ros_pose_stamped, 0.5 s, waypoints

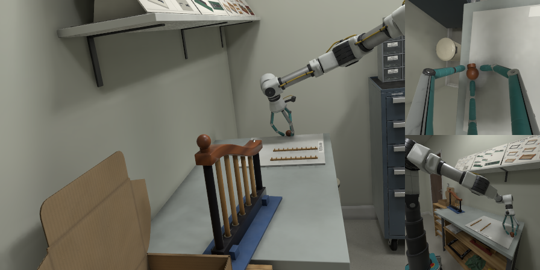R 594 -570 32, -19 -32 -93, 30 88 -37, 44, tips 0 -28 200, 24 14 199, -24 14 200. Base. Camera 216 1267 560, 41 -88 -25, -91 -38 -14
pose: {position: {x: 0.5945, y: -0.5698, z: 0.0321}, orientation: {x: -0.169, y: -0.967, z: 0.178, w: 0.065}}
gripper: {position: 0.0437}
thumb: {thumb_x: 0.0000, thumb_y: -0.0282, thumb_z: 0.1996}
index: {index_x: 0.0245, index_y: 0.0144, index_z: 0.1993}
middle: {middle_x: -0.0244, middle_y: 0.0141, middle_z: 0.1996}
base: {forward: 0.0000, left: 0.0000, turn_left: 0.000}

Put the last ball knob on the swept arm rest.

pose: {position: {x: 0.5943, y: -0.5699, z: 0.0312}, orientation: {x: -0.169, y: -0.967, z: 0.178, w: 0.065}}
gripper: {position: 0.0329}
thumb: {thumb_x: 0.0000, thumb_y: -0.0223, thumb_z: 0.1996}
index: {index_x: 0.0205, index_y: 0.0124, index_z: 0.1993}
middle: {middle_x: -0.0194, middle_y: 0.0110, middle_z: 0.1996}
base: {forward: 0.0001, left: 0.0000, turn_left: 0.000}
